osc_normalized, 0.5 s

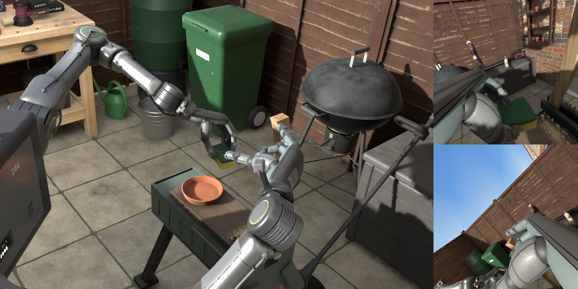R 650 145 1374, -58 80 -14, 78 59 20, 77, tips 18 -13 147, 25 124 148, 7 40 112, -15 126 144, -33 123 122. L 553 556 1078, 37 -26 -89, -83 -53 -20, 46, tips 19 -20 149, 25 -83 149, 4 -84 149, -15 -80 146, -33 -80 130. Camera 632 -733 1920, -7 84 -54, 99 11 5

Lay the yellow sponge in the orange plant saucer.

[0.000, 0.000, 0.000, 0.000, 0.000, 0.000, -0.35, 0.000, 0.000, 0.000, 0.000, 0.000, 0.000, 0.000, 0.000, 0.000, 0.000, 0.000, 0.000, 0.000, 0.000, 0.000, -0.338, 0.226, -0.562, -0.076, 0.074, -0.004, 0.45, 0.000, 0.000, 0.000, 0.000, 0.000, 0.000, 0.000, 0.000, 0.000, 0.000, 0.000, 0.000, 0.000, 0.000, 0.000]
